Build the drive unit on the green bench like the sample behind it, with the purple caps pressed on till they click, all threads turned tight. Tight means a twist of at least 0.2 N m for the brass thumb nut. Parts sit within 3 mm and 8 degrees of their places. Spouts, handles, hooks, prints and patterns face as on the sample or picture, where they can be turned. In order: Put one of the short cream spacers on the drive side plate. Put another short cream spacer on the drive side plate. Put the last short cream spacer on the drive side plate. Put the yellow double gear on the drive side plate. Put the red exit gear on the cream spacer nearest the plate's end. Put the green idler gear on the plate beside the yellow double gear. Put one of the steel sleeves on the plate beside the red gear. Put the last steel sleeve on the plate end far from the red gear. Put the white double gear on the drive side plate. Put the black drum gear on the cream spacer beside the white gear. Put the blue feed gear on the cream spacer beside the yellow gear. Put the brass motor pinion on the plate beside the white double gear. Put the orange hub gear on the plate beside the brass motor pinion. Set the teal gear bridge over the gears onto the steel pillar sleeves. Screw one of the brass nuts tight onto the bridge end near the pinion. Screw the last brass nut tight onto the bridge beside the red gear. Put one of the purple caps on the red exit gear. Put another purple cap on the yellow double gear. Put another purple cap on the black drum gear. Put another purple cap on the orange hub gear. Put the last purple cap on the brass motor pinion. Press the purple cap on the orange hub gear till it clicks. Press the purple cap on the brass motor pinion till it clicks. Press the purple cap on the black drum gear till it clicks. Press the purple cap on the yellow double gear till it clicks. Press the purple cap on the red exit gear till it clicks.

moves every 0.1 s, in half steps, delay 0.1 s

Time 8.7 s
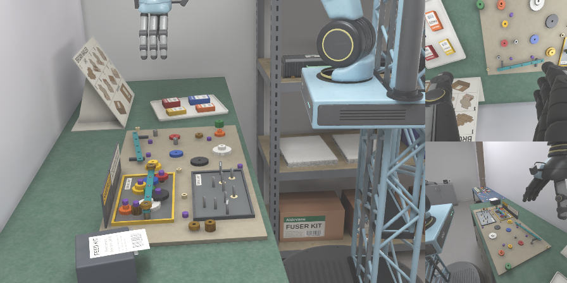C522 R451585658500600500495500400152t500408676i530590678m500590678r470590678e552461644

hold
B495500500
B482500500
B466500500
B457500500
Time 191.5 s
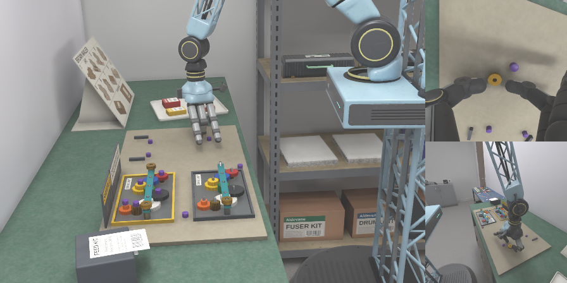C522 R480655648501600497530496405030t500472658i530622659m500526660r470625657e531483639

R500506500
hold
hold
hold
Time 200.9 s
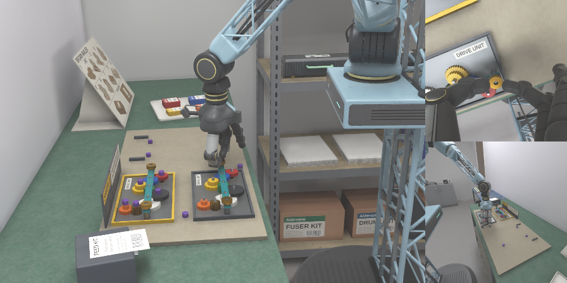C522 R499648574502600508524492597020t500477658i530606671m500520660r470606671e573499533

R500500500500404498500i500512492r500511492
R500500500500404498500i500511491r500511491
R500500502500406500500i500509492r500510492
R500498502500406500500i500506494r500507495
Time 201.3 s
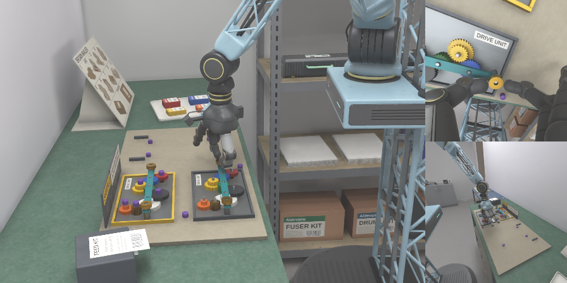C522 R499648574497600508456492589025t500475658i530618663m500523660r470617663e569489544

R500498500500406500500i500505496r500504497e474462571
R500498500500406498500
R502500500500406498500r500501499
R500500500498406498500
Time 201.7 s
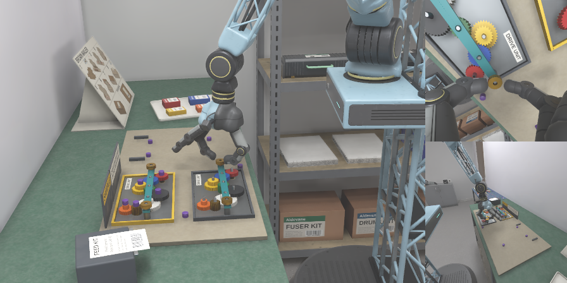C522 R499648574492600504409491540026t500475658i530625657m500523660r470624657e564481559

R500500502498406498500
R500498502498406498500e466480576
R500498500498406500500
R500500500498404500500
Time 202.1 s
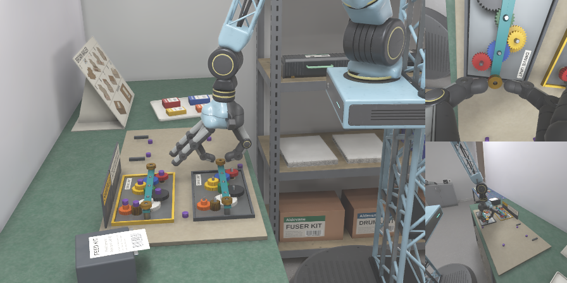C522 R499648574492600498405492472026t500474658i530625657m500523660r470625657e556476576

R500500502498402498500
R500500500498400498500e469498558
R500500500498394498500
R500500500500390500500
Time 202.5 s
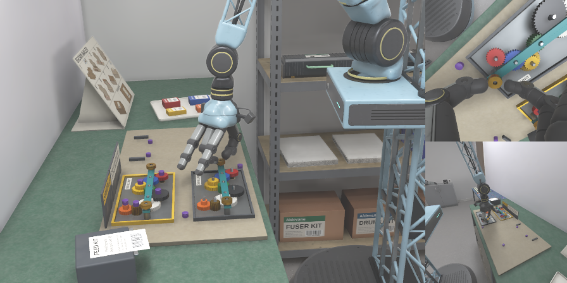C522 R499648574495600493448491415026t500474658i530625657m500523660r470625657e549474590

R500500502500388500500
R502500500498386498500
R500500500498386498500
R500500502498388500500e476510537
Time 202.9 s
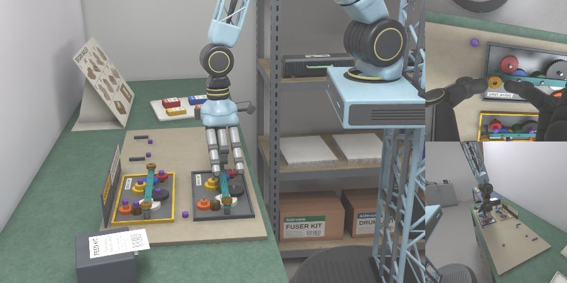C522 R499648574502600492528492404026t500474658i530625657m500523660r470625657e543475601

R502500500500388500500
R500500500500386500500
R500500500500386500500
R500500502500396500500
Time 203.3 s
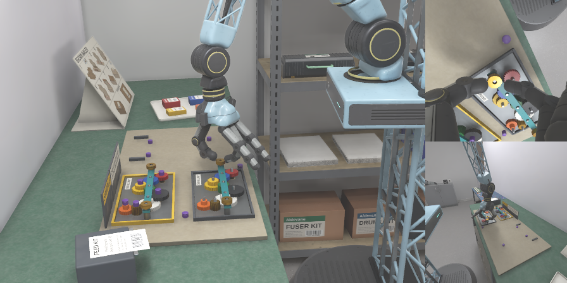C522 R499648574507600496590492457026t500474658i530625657m500523660r470625657e538477608

R500500500500418500500e489508515
R500500500500446500500
R500500500500474500500
hold
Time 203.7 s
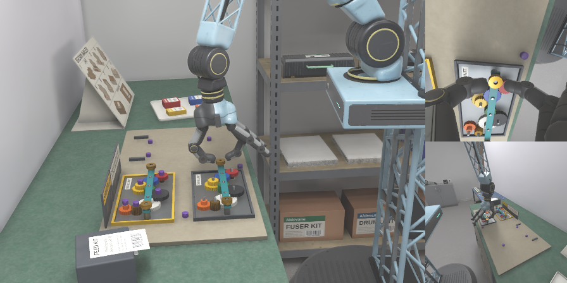C522 R499648575508600502598492518026t500474658i530625657m500523660r470625657e536479612

hold
R500500500500506500500t500501500m500499500
R500500500500510500500t500505500m500495500
R500500500500512500500
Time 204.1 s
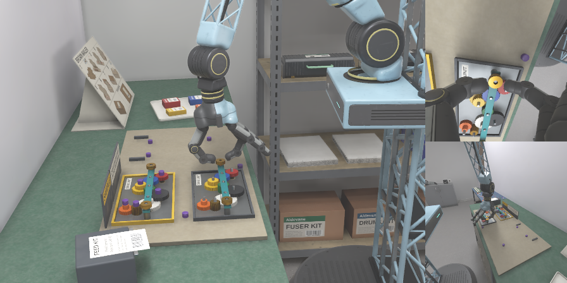C522 R499648575508600502598492520025t500475658i530625657m500523660r470625657e536479612

R500500500500516500500m500495500
R502500500500532500500t500499500m500495500
R502500502500550500500m500498499
R502500502500578500500t500502498i500496504m500496497r500495504
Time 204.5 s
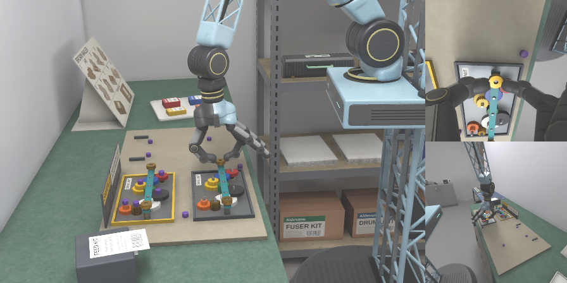C522 R499648575508600501600492505018t500477658i530625657m500519661r470625657e536479611

R500500500500600500500i500493506r500493506e516492473
R500500500500610500500t500504499i500493506m500496498r500493506
R500500498500610500500i500493506r500492506
R500500500500612500500t500503499i500493505r500492506
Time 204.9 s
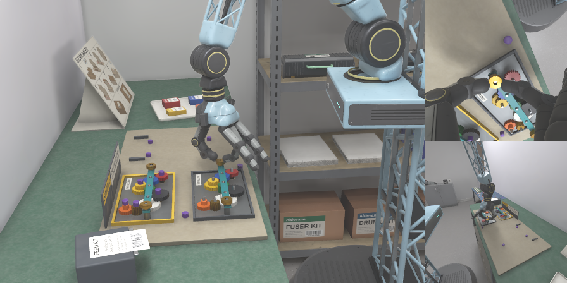C522 R499648575507600495581492442018t500477658i530619662m500518660r470619662e539477607

R500500500500612500500i500496503r500492506
R500500500500610500500r500493505e525494455
R500500500500610500500i500497502
R500500498500612500500
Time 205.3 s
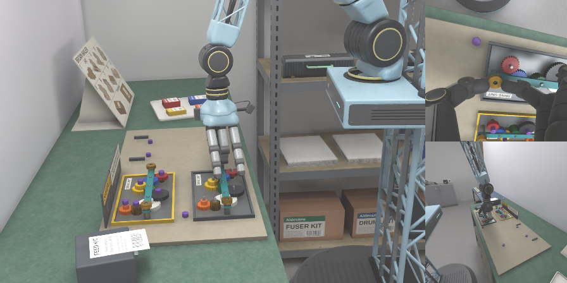C522 R499648574501600491512491401018t500477658i530613666m500518660r470610669e544475599

R500500500502610500500
R500500500502604500500i500497502
R500500498502600502500
R500500500500596502500
